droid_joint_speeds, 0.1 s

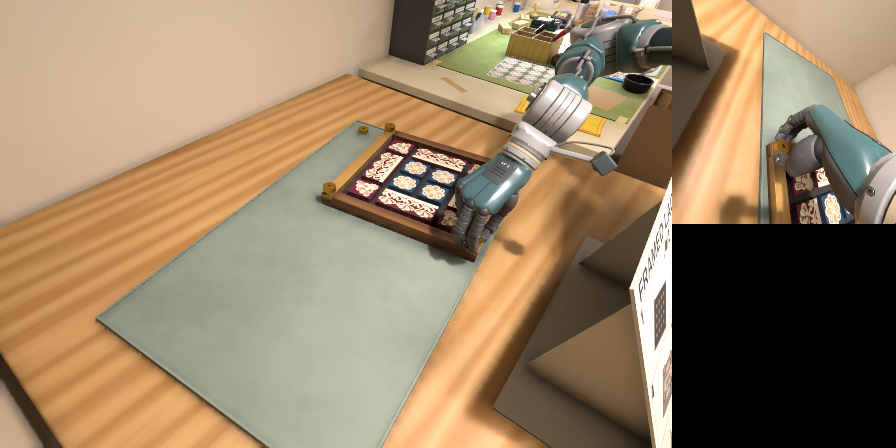R joints 62 50 -83 128 47 -55 32, 412 -7 51, 2 3 -100, 61 79 4, 16, tips 15 32 124, 24 62 125, 6 64 125, -10 42 56, -22 42 51. Torso joints 611. Base. Camera 477 551 522, 23 -71 -66, -94 -34 3

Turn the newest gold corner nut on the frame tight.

[-0.02, -0.04, 0.01, 0.03, -0.13, -0.13, 0.22, 0.99, 0.000, -0.010, -0.001, 0.000, 0.000, 0.000, 0.000, 0.000, 0.000, 0.000, 0.000, 0.000, 0.000, 0.000, 0.000, 0.001, 0.000, 0.000, 0.00]
